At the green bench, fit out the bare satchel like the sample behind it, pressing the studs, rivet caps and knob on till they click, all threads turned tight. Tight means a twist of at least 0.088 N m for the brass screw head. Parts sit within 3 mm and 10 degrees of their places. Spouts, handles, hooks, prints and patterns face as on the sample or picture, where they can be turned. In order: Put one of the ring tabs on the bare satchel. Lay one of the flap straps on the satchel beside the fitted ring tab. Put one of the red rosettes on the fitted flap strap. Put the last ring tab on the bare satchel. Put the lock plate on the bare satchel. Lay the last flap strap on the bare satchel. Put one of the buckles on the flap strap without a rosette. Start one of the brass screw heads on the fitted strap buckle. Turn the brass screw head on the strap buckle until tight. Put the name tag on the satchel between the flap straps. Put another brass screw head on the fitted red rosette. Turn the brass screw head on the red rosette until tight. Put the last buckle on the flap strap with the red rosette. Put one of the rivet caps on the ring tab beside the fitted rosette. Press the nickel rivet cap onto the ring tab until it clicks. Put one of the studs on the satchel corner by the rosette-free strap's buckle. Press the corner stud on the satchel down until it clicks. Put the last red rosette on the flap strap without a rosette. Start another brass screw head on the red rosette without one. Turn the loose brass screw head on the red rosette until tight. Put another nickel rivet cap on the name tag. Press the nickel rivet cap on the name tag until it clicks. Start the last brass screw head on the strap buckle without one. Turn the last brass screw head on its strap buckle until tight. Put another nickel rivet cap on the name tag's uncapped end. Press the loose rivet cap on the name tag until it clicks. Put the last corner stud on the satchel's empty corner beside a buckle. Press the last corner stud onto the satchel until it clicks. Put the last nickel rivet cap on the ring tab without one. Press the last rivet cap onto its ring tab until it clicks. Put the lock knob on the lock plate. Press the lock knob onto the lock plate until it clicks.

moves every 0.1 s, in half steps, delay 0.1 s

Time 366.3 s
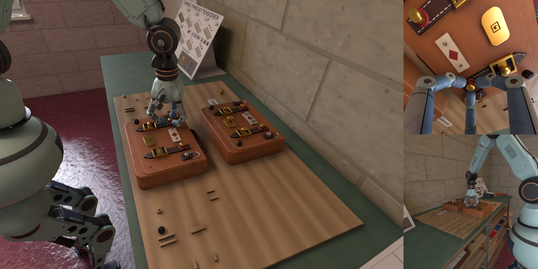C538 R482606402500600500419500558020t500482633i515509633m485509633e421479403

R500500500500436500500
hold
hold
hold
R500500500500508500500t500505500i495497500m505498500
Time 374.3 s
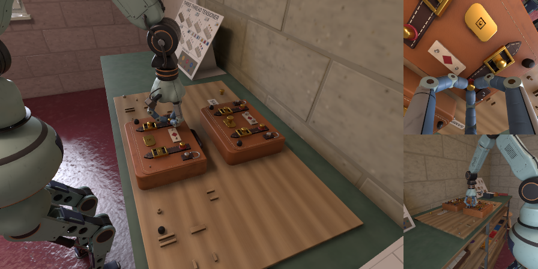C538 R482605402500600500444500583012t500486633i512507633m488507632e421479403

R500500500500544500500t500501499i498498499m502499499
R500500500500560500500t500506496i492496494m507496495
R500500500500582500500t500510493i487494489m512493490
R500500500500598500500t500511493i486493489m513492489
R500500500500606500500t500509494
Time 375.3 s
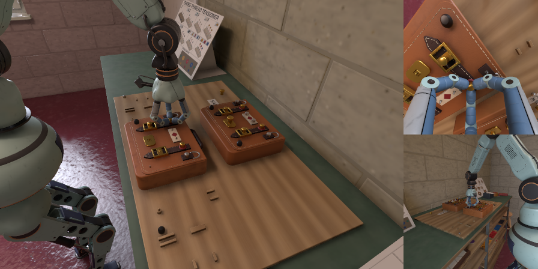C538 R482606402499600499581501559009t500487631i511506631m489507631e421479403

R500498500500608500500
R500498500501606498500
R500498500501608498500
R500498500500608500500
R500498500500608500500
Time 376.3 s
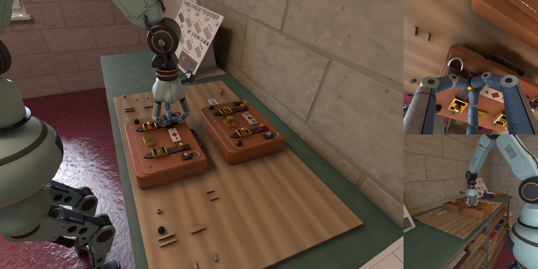C538 R482606402500600500509500400010t500488632i512501631m492512631e421479403

R497500501500580500500
R497500501500552500500i484503491m506480489
R496500502500540500500
R499500502500496500500i484505491m505478488
hold
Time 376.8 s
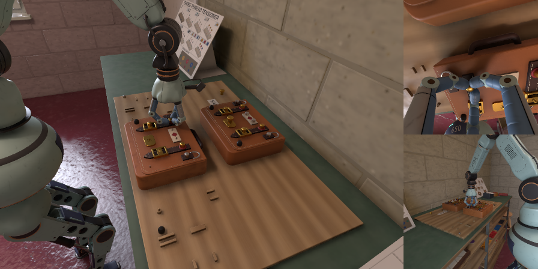C538 R482606402500600499463499407009t500488631i511500631m493513631e421480403

Ri484506492
hold
Ri485506492
Rt500508495i488502493m509484489
R495500504500494500500t500503498i495501498m504494497
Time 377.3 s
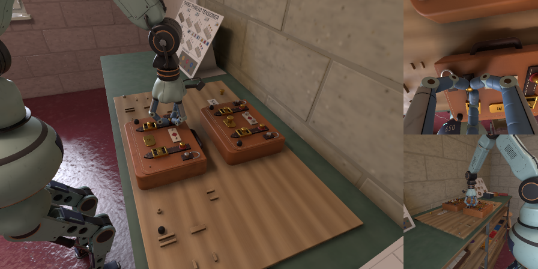C538 R483605402499600499471499404009t500488632i510502631m491512632e421480403

R492500504500488500500t500499500i501500500m500501500
R493500503500472500500t500497500i502501500m498501500
R494502501500456500500t500496500i503501500m496502500
R497502501500456500500i502501499
R499500502502466501500m498501500
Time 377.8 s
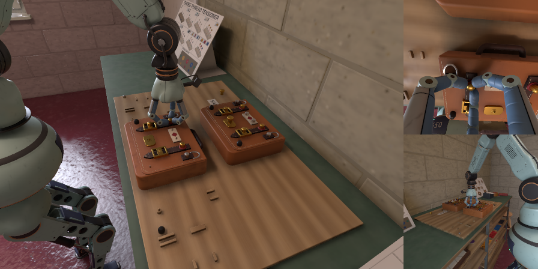C538 R482606402500600499495499400016t500484632i514503632m489514632e421479404

R500500500500478500500
R500500500500492500500
hold
hold
R500500500500504500500t500503501i500505502m499493501
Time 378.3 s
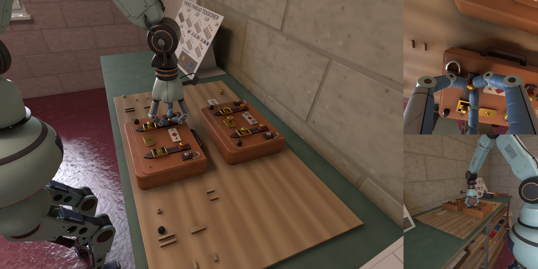C538 R482605402499600499507499400018t500483632i515504631m488514632e421479404

R500500500500508500500t500504501m501492501
R500500500500510500500t500505501
R500500500500516500500t500505500m504496500
R500500500500526500500t500500499i499500499m501499499
R500500500500536500500t500506495i490494493m510494492
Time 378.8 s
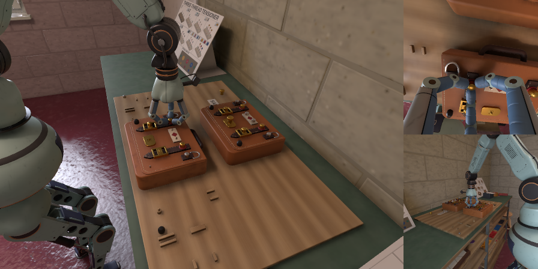C538 R482605402499600499497499400012t500488633i515509633m488507634e421479404

R501502498500550500500t500513489i482489485m518489483
R501500498500560500500t500515489i481489484m519488482
R500498500500564500500t500512492i485492489m515491488
R502498501498566499500t500513490i481492486m516489485
R503500499498568499500t500515488i478492484m517487483
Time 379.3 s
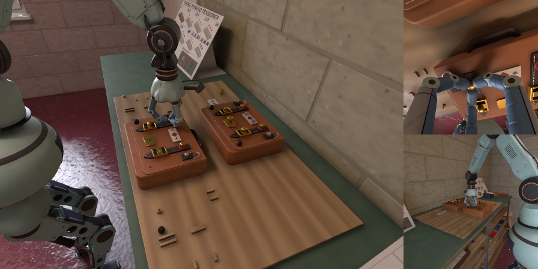C538 R481606403499600500448499414009t500488632i514505631m492508632e421479403

R501500498500566500500t500517486i476492481m518484480
R501500498500566500500
R499500497500564500500i475493481
R499500497500548500500i475494481m517482480
R499500497500532500500
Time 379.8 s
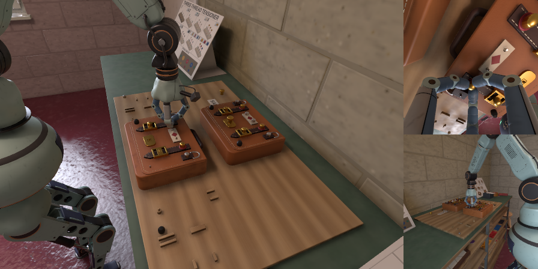C538 R482606403500600499408499461009t500488632i515503631m493509631e421479404

R499500497500524500500
R499500497500522500500i474496481m516481480
R499500497500522500500
R498500499500520500500m515480480
R498500499500512500500
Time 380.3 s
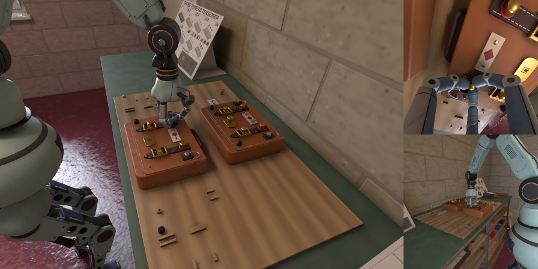C538 R482606403500600499402499479009t500489632i515503631m493509631e421479404

hold
Ri474497481m515479480
hold
Rt500513489i479496485m514484484
R498498499t500505497i492499496m505494496
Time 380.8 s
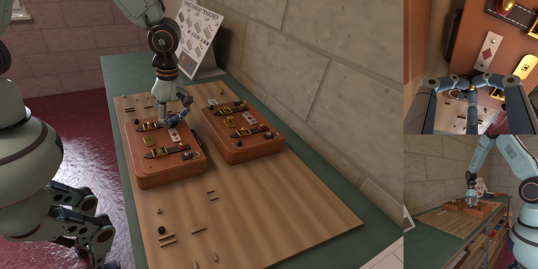C538 R482605403500600499402499482009t500488632i515503631m492509632e421479404

Rt500499500i501500500m500501500
Rt500497500i503502500m497502500
Rt500495500i504503500m496503500
Rt500494500i504506501m492502500
Rt500495500i501505501m494500501
Rt500498500i499503501m495499501
hold
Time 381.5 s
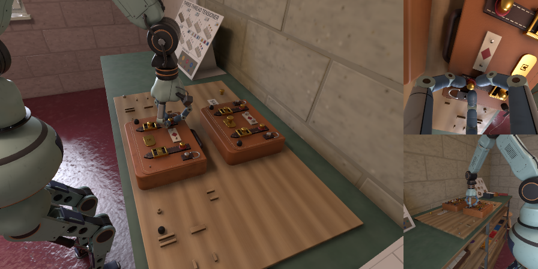C538 R482605402500600499402499482023t500481632i518509632m484511632e421479404

Ri498501500m499499500
Ri499501500
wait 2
R500482500t500501499i498499499m502499499
R503466502t500504498i495497497m505497497
R516458516500488500500t500501499i498499499m502499499
R527462531502474501500t500503499i496498498m504497498
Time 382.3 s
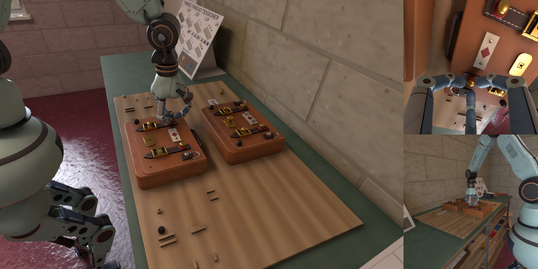C538 R482601403500600499402500481017t500483631i514508631m486508631e418477404

R538476543501460503500t500499502i502501502m498501502
R545492551499446502500i502501502
R547502552499436502500
R547504552500428500500t500499500
R548504553500426500500
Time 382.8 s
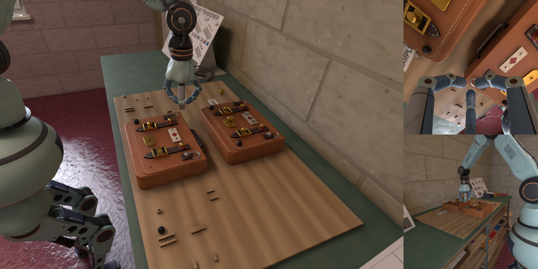C538 R493597415498600498421498439019t500482633i515509632m485509632e424483409

R547504552500426500500
R547506552499426502500
R547506552498426499500
R547506552498426499500
R544506552500428500500
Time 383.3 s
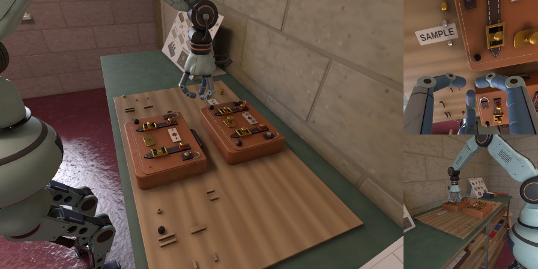C538 R505598428499600496473496404019t500482633i515509632m485509633e431490414

R545512551500434500500
R545520548498440499500
R534536538498452499500
R524548529501466498500
R513546514501482498500
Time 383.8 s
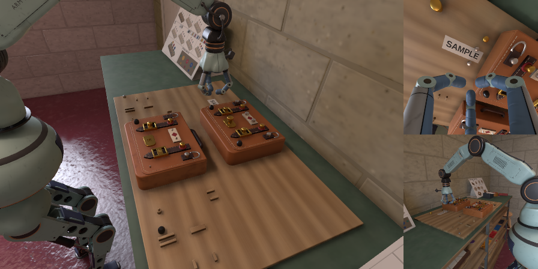C538 R516603441501600495530495405019t500482633i515509632m485509633e439502421

R505536503
R500518500
R500506500
hold
hold
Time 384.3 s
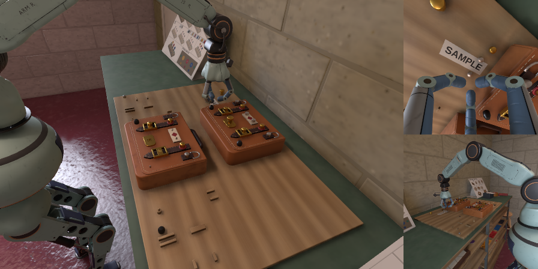C538 R517611443502600495538495407019t500482633i515509632m485509633e442507422

R498512499
R497526501
R497532501
R497532501
R498532499
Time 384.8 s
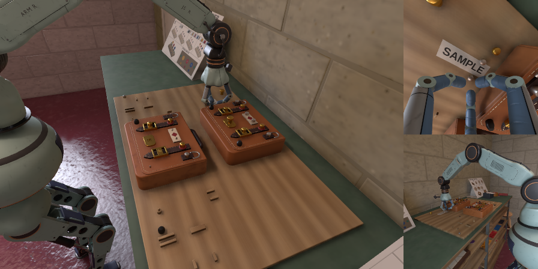C538 R517617443502600495537495407019t500482633i515509632m485509633e443510423

R500530500
R500522500
R499516502
hold
R500502500
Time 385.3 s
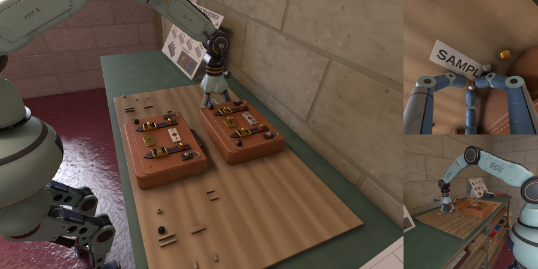C538 R517622443502600495537495407019t500482632i515509632m485509633e445512423

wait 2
Rt500505501i496498500m504497500
hold
Ri496498500m504497500
Rt500504500i496497500m505498500
Rt500504500i500500499m500501500
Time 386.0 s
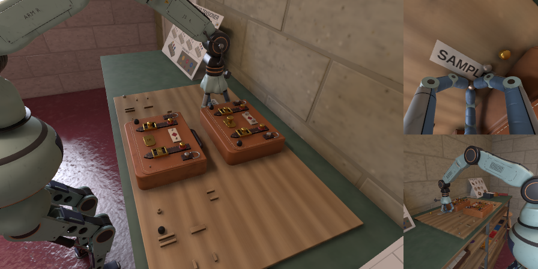C538 R517622443502600496537495407011t500487633i512507633m488506633e445512423

Rt500502500i501501500
Rt500502498i495498497m505498497
R501504498t500504496i490494494m510494493
Rt500506495i487493491m512492491
R500504500i489494492m511494492
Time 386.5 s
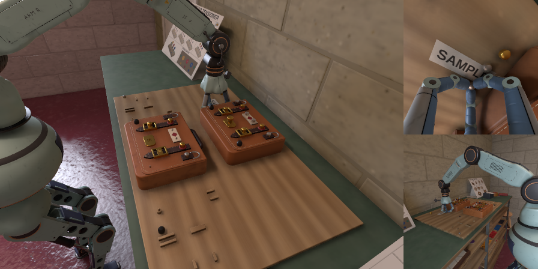C538 R517622443502600496537495407008t500489632i511506632m489506632e445512423

Ri489495493
hold
hold
R500504500
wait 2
R500494500
R500484500
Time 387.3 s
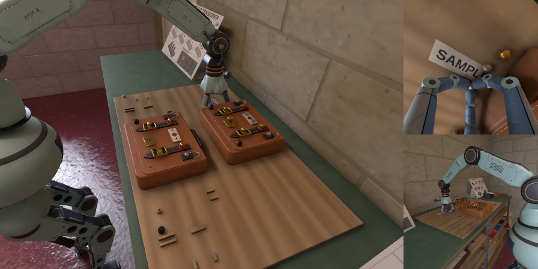C538 R517622443502600496537495407007t500489631i511506632m490505632e445513423

R500464500
R498446499
R496426492500496500500
R486420481500492500500
R472432459502490501500
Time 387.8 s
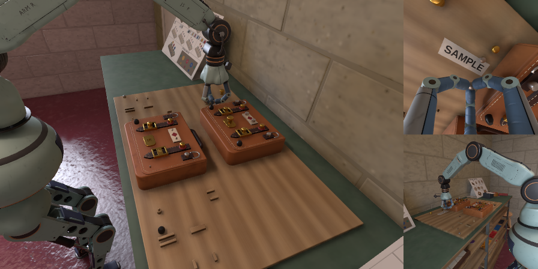C538 R516608442503600496539495408007t500489631i511506632m490505632e439503421

R458454437501486503500
R450476424501482503500
R448492420502480501500
R446498419502478501500
R448498420501478503500
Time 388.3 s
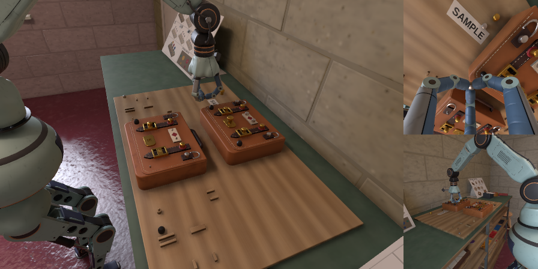C538 R504600424502600498553497415007t500489631i511506632m490505632e429488411

R446498419501480503500
R446498419501480503500
R445498421501480503500
R449502423501482503500
R458510434501486503500
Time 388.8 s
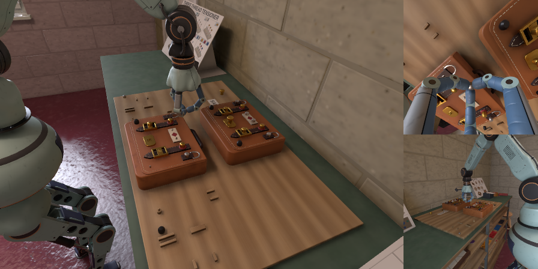C538 R490599402501600500569499427007t500489631i511506632m490505632e421479402

R466516450501492503500
R481520472499496502500
R492520490
R499514497
hold
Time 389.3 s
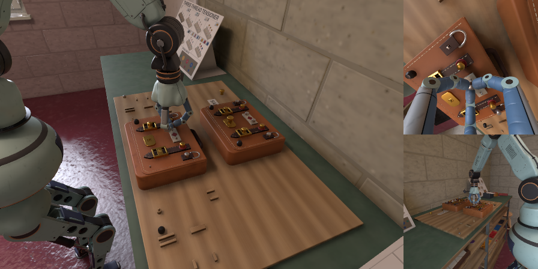C538 R484603393500600500573500431007t500489631i511506632m490505632e421479399

hold
hold
hold
R500504500
R498506499
R498506499
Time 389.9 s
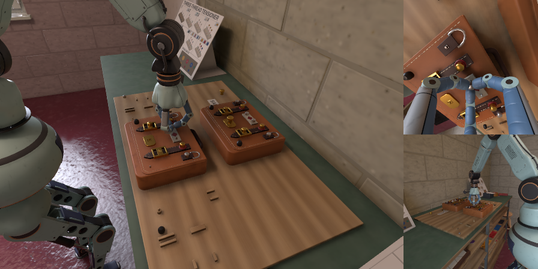C538 R484605392500600500573500431007t500489631i511506632m490505632e422480399

R501506498
R501506498i488496492m511495493
R500506500
R500508500
R500510500
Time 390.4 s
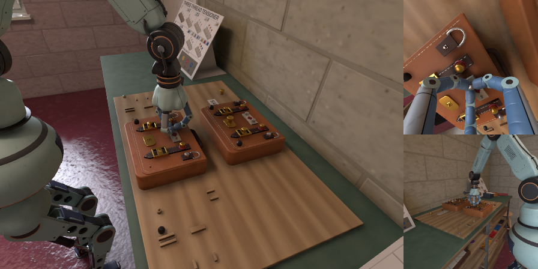C538 R484606392500600500573500431007t500489631i511506632m490505632e423480399

hold
R500500500
hold
hold
hold
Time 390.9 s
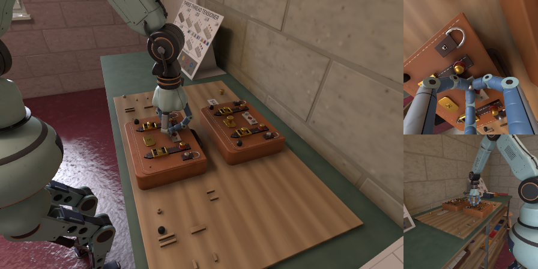C538 R484606392500600500573500431007t500489631i510506632m490505632e423481399

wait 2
Rt500504498i492497495m508497495
R498500499t500501499i498499499m502499499
Rt500498500i501501500m499501500
Rt500496500i503502500m497502500
Rt500494500i504503500m495503500
Rt500495501i505503500m495504500
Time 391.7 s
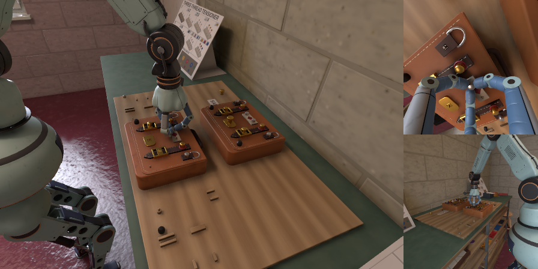C538 R484606392500600500573500431012t500486631i513508632m488506632e423480399

Ri503502500m497502500
Rt500498501i501500500
hold
R500498500
hold
R500496500
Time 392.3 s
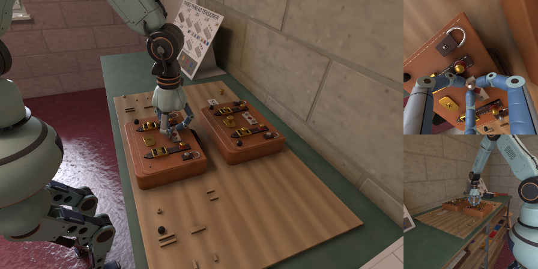C538 R484606392500600500573500431021t500481633i516509632m484509632e423480399

R501494498
R501488498
R500486500
R499490502
hold
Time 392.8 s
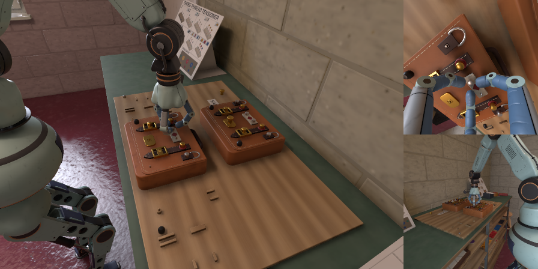C538 R484604392500600500573500431021t500481633i516509632m484509632e422479399

R500500500
hold
R500498500t500506500i496498500m504498500
R502494501
R504492501t500505500i496498500m504498500
Rt500504500i496498500m504498500
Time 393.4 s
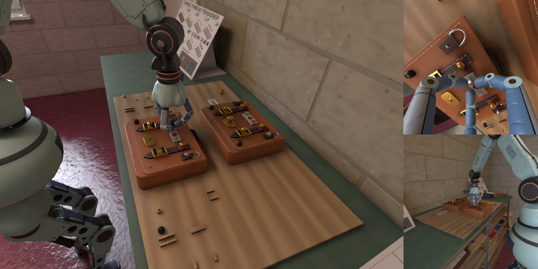C538 R484603392500600500573500431013t500486633i513508632m487507632e421479399

R500502500t500504500i496498500m504498500
Rt500504500i496498500m504498500
R500504500t500505500i496497500m504498500
Rt500505500i496497500m504498500
R500502500t500504500i496497500m504497500
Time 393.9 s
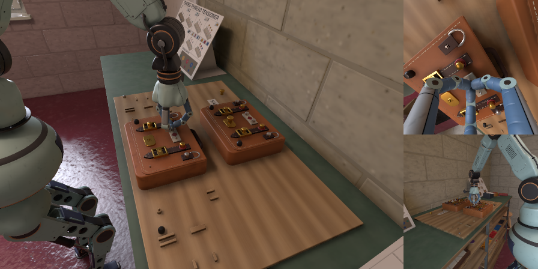C538 R484603392500600500573500431000t500493633i508504633m493505633e421479399

R500502500t500502499i498499499m502499499
R500506500t500504497i496497497m504497497
R500512500
R500516500i495497496m505497496
R500522500t500505497i494496496m506496496
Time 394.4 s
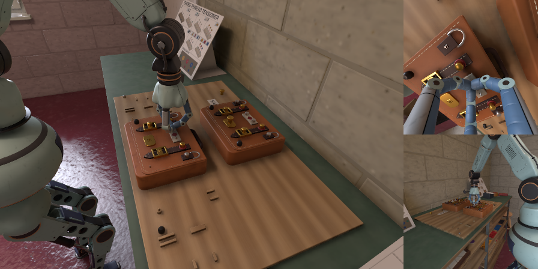C538 R485604392500600500573500431000t500494632i507504633m493505632e422480399

R498526499
R498528499
R498528499
R498528499
R498524499
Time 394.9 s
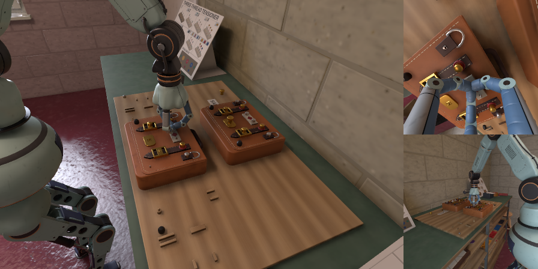C538 R485605393500600500573499431000t500494630i507505631m494504631e423480399

R498514499
R498504499
R497494498
R497488498
R498488499
Rt500505498i494496496m506496496
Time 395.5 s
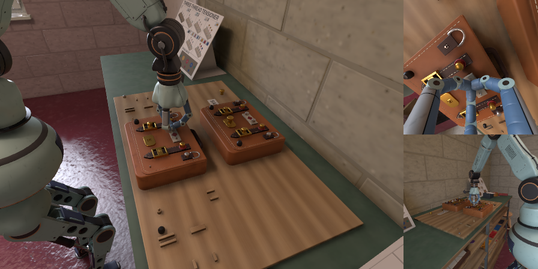C538 R484603392500600500573500431000t500494632i507504633m494504633e421479399

R502500501t500506497i493495495m507495495
Ri492495494
Rt500506496i492494493m508494494
R500498500i491494493m508494493
R504488505499492502500t500503497i495496495m505496495
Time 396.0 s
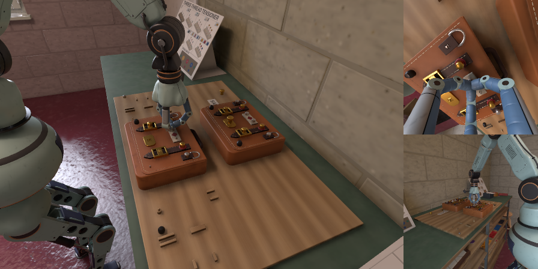C538 R484602392500600500573500431000t500495633i506504633m494504633e421479399

R511476512499482502500t500494499i503501498m497501498
R527476531498468503500t500487500i509505499m490505499
R546484549498458506500t500487501i510506500m490506500
R559494563495452507500t500492501
R563500568497446505500t500498500i503502501m497501501
